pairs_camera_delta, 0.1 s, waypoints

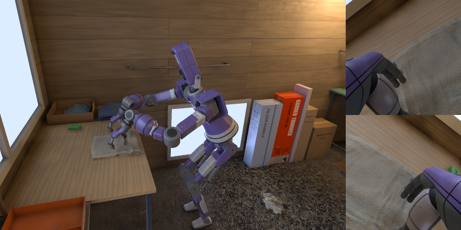R -392 112 1655, 5 92 39, -98 13 -18, 60, tips 15 9 124, 21 84 125, 4 84 125, -13 85 122. L -342 188 1487, 3 89 45, 94 -18 28, 60, tips 15 -10 124, 21 -84 125, 4 -84 125, -13 -84 122. Base. Camera 837, 2 -92 -40

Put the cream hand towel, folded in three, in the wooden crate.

R: position x=-1 y=+8 z=+2 rotation rx=+1.2 ry=-3.2 rz=+0.2 grip=-1 thumb thumb_x=+0 thumb_y=+0 thumb_z=+0 index index_x=+0 index_y=+0 index_z=+0 middle middle_x=+0 middle_y=+0 middle_z=+0 ring ring_x=+0 ring_y=+0 ring_z=+0 | L: position x=-2 y=+7 z=+4 rotation rx=-1.6 ry=+2.8 rz=+1.6 grip=+1 thumb thumb_x=+0 thumb_y=+0 thumb_z=+0 index index_x=+0 index_y=+0 index_z=+0 middle middle_x=+0 middle_y=+0 middle_z=+0 ring ring_x=+0 ring_y=+0 ring_z=+0 | base forward=+0 left=+0 turn_left=+0.0
